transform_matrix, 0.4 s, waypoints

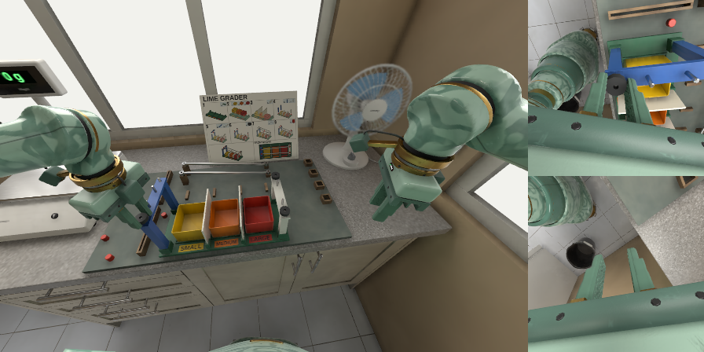R 352 -223 234, 1 0 -100, 97 -24 1, 31. L 335 292 191, 0 0 -100, 99 -17 0, 24. Base. Camera 126 3 533, 72 3 -69, 4 -100 0
right matrix: 0.236 0.972 0.007 0.352 0.972 -0.236 0.002 -0.223 0.003 0.006 -1.000 0.234; gripper: 0.031
left matrix: 0.168 0.986 -0.001 0.335 0.986 -0.168 -0.005 0.292 -0.005 0.000 -1.000 0.191; gripper: 0.024
base: 0.000 0.000 0.000

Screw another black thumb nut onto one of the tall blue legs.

right matrix: 0.236 0.972 0.010 0.353 0.972 -0.237 0.007 -0.223 0.009 0.009 -1.000 0.233
left matrix: 0.883 0.469 0.004 0.336 0.469 -0.883 -0.009 0.292 -0.001 0.010 -1.000 0.189; gripper: 0.000
